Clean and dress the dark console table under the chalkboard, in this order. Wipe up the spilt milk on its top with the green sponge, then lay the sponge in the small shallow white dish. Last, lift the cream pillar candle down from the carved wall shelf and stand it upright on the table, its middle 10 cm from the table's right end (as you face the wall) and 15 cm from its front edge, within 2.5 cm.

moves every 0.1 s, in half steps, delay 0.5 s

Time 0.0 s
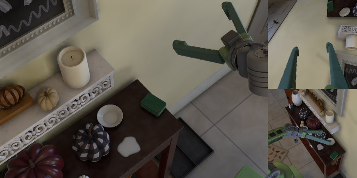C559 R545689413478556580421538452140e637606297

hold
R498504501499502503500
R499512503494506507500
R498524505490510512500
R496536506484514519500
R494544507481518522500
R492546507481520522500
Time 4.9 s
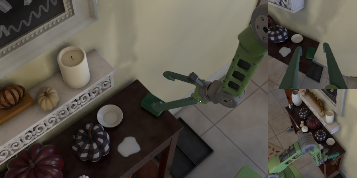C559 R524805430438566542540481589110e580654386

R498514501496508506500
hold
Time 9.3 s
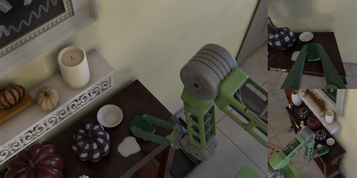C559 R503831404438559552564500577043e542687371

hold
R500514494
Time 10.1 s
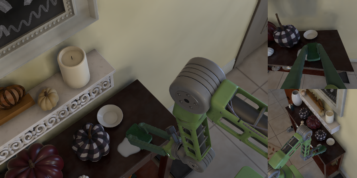C559 R501834398438559552564500577043e537691365

R464504452
R466504457
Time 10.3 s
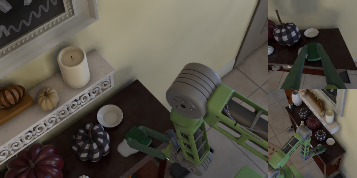C559 R499836396438559552565500576043e534693362

R471504464
R480502488
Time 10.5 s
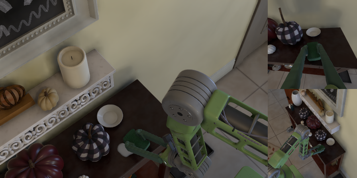C559 R496836391438559552564500576043e531693357

R491502516500500500500
R498504539
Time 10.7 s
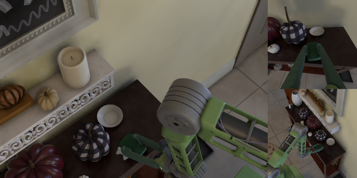C559 R493836386438559552565500576043e528692350

R503504552
R514504553
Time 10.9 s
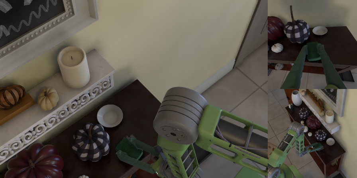C559 R489836382439559552565500576043e526692345

R528502549
R535504547
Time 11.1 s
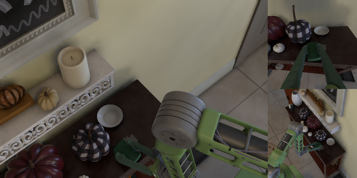C559 R489836384439559552565500576043e526692346

R534502545
R524492536
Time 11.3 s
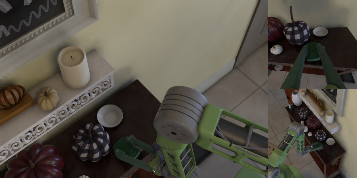C559 R489836389438559552565500576043e528692351

R511480528
R493458522
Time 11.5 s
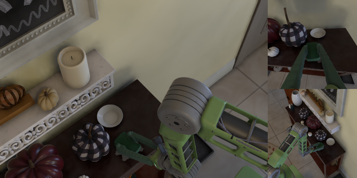C559 R491836394438559552565500576043e531692357

R482440520
R482446515
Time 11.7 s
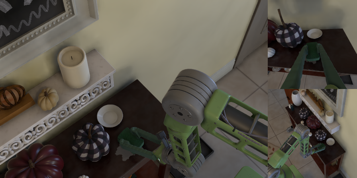C559 R495836398438559552564500576043e535692362

R489462511
R493480505
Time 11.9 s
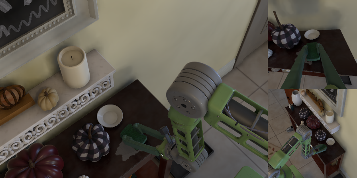C559 R496834401438559552564500576043e537690365

hold
R500500500
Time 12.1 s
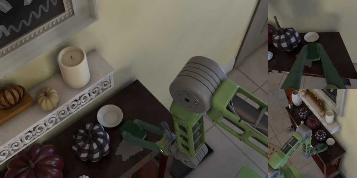C559 R494828403438559552565500576043e539683365

hold
R499500503
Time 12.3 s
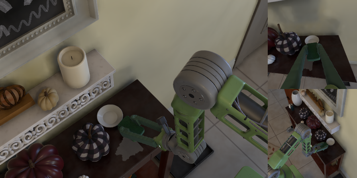C559 R493823405439559552565500576043e540678364

R488500509
R474500521500498500500
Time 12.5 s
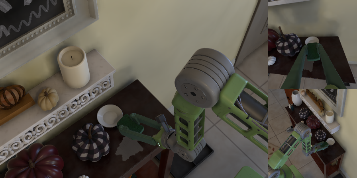C559 R492823405439559552565500576043e540677364

R458498535500496500500
R443496546500494500500
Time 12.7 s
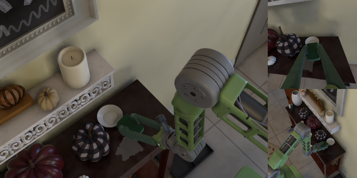C559 R493823405439559552565500576043e540677364

R436498550500494500500
R438500551500494500500
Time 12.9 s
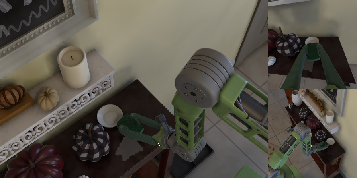C559 R491823406438559552565500576043e540677364

R452504542500494500500
R466512528
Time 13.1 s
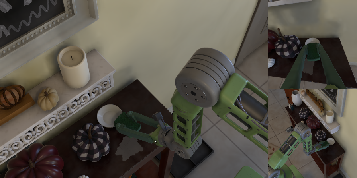C559 R487823409438559551564500577043e541677365

R480522514
R488528509500498500500
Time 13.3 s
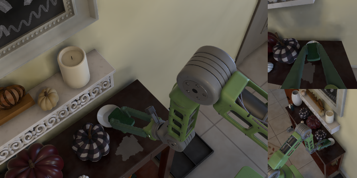C559 R480822415437559550562500579043e542678367

R497530503
R501526502500500500532
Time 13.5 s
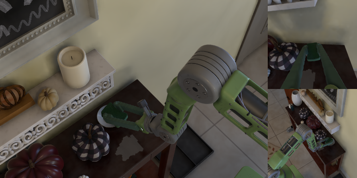C559 R474823420436559549560500580043e542679368

R500516500
hold
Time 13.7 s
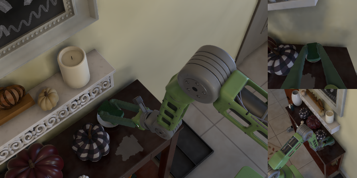C559 R472825422435559548560500580043e542682369

hold
hold
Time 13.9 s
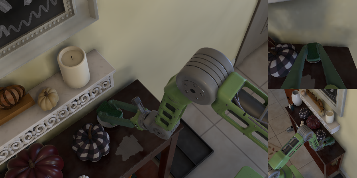C559 R471828422435559548559500581043e542685370

hold
hold
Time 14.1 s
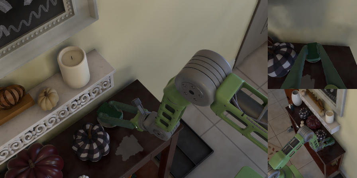C559 R471830422435559548559500581044e541687370

hold
hold
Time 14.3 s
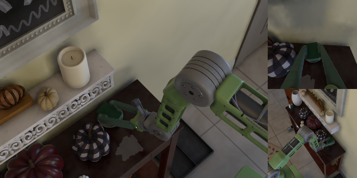C559 R471830422435559548559500581058e541687370

hold
R507484495
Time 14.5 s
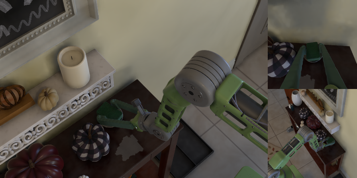C559 R471830422435559548559500581074e541687370

R513462489
R521436481
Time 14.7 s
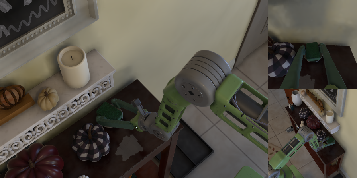C559 R471830422435559548559500581075e541687370

R529420474
R532410466500502500500
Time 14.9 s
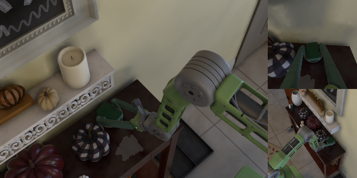C559 R471830422435559548559500581075e541687370

R532408460501504502500
R530406456501504502500
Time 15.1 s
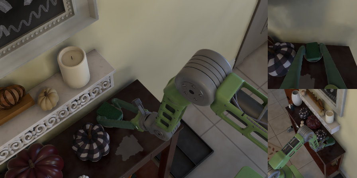C559 R473826421435559548559500581075e542683369

R528406455501506502500
R521402455
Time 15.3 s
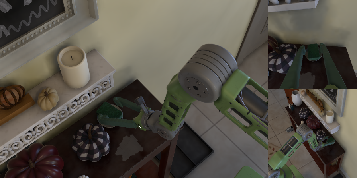C559 R476818418435559548559500581075e544674367

R511402457500504500540
R500400461501506502540
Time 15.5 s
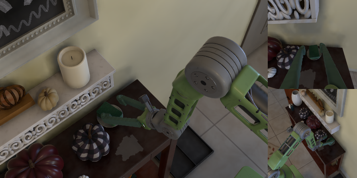C559 R479807414436559549560500580075e546664363

R488400464503506501540
R474400467503506501540
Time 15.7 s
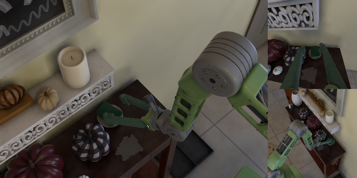C559 R483797409436558550562500578075e549654358

R467400470501506502540
R462400474501506502538
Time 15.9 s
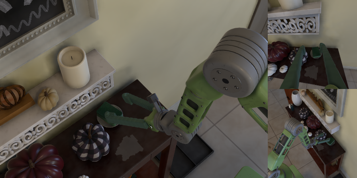C559 R484786404437558551563500578075e553644351

R460400479501506502500
R460402490501506502500
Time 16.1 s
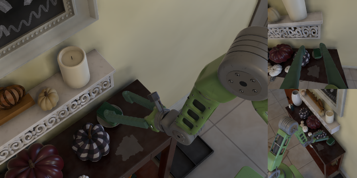C559 R483775400438557553565500576080e558635343

R461402504503504501500
R464408518502504499500
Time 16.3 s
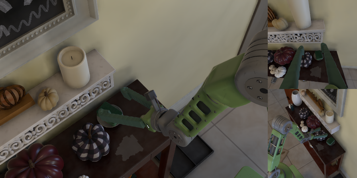C559 R480764397439557555567500575096e563628336

R468418527500504500500
R475438525501502502500
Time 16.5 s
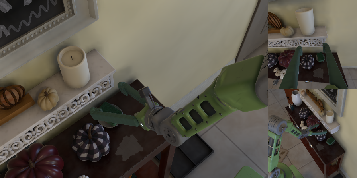C559 R475753395440556557568500573114e568622330

R484460519
R491480510
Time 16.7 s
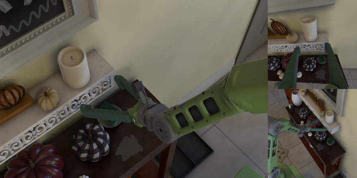C559 R471742395440555558570500572126e573619326

hold
R500500500
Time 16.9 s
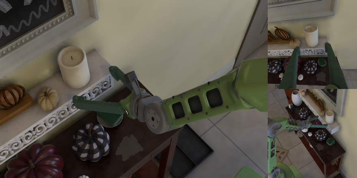C559 R467733397441556559571500571126e577616325

hold
R499500503
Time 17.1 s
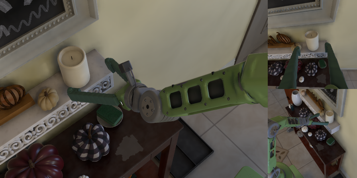C559 R466728399441555559571500570126e578616325

R488506513
R475510529
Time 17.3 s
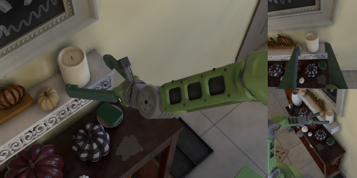C559 R465728400441555559571500571126e579616325

R462514540
R455516545
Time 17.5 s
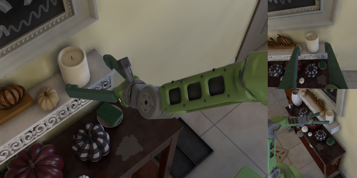C559 R465728400441555559571500570126e579616325

R454516548
R455516545
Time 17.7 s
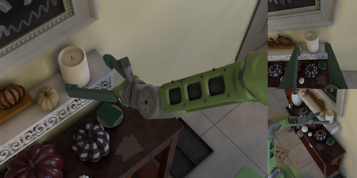C559 R464728401441555559571500570126e577616325

R463512538
R472508528
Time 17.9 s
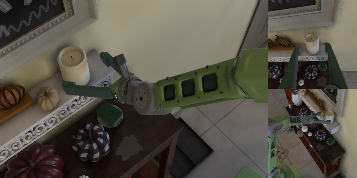C559 R460730405441555559571500570126e574619328

R484502515
hold
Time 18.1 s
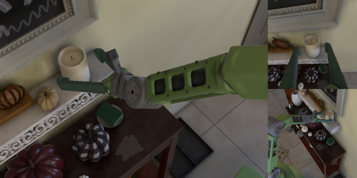C559 R455732411441555559571500570126e569622331

hold
R500498500500500500460
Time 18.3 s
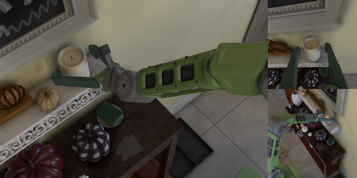C559 R451733415442555559571500570126e566625334

R500500500500500500460
R500500500500500500460
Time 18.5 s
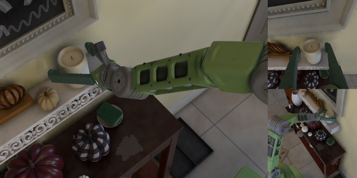C559 R449734417441555559571500570126e564627335

hold
R500500500500500500460
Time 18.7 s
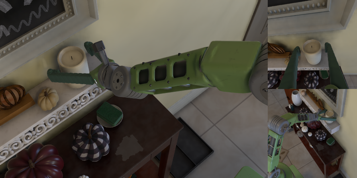C559 R449734417441555559571500570126e564627335

R500500500500500500460
hold
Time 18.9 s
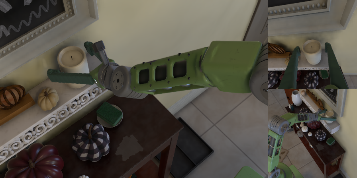C559 R449734417441555559571500570125e564627335

hold
hold
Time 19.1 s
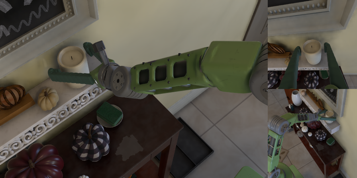C559 R449734417441555559571500570110e564627335

hold
hold
